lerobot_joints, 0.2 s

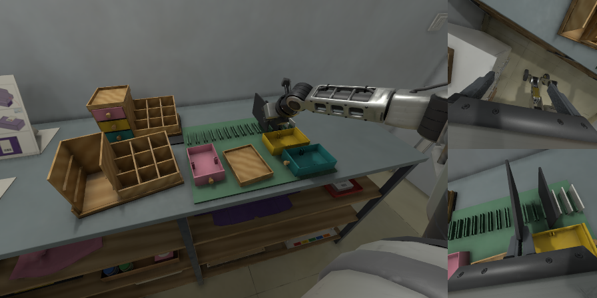R joints 73 74 -88 86 60 -40 43, 561 -492 962, 66 -14 -74, -25 -97 -4, 5. L joints 105 67 -79 102 102 -113 38, 401 340 1159, 0 0 -100, 0 -100 0, 110. Torso joints 461. Base. Head -30 41. Camera 113 -42 1342, 65 -37 -66, -49 -87 0
{"right_j1.pos": 73.4, "right_j2.pos": 74.1, "right_j3.pos": -87.6, "right_j4.pos": 86.2, "right_j5.pos": 59.9, "right_j6.pos": -39.5, "right_j7.pos": 42.9, "right_grip.pos": 4, "left_j1.pos": 105.0, "left_j2.pos": 66.6, "left_j3.pos": -79.3, "left_j4.pos": 101.9, "left_j5.pos": 101.6, "left_j6.pos": -112.5, "left_j7.pos": 38.2, "left_grip.pos": 100, "t1.pos": 460.8, "forward.pos": 0.0, "left.pos": 0.0, "turn_left.pos": 0.0, "pan.pos": -29.6, "tilt.pos": 41.1}

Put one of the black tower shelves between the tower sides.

{"right_j1.pos": 72.9, "right_j2.pos": 77.9, "right_j3.pos": -90.0, "right_j4.pos": 97.0, "right_j5.pos": 60.0, "right_j6.pos": -34.2, "right_j7.pos": 53.6, "right_grip.pos": 0, "left_j1.pos": 104.8, "left_j2.pos": 66.7, "left_j3.pos": -79.3, "left_j4.pos": 102.0, "left_j5.pos": 101.5, "left_j6.pos": -112.4, "left_j7.pos": 38.2, "left_grip.pos": 100, "t1.pos": 461.9, "forward.pos": 0.1, "left.pos": 0.0, "turn_left.pos": 0.0, "pan.pos": -29.6, "tilt.pos": 41.1}
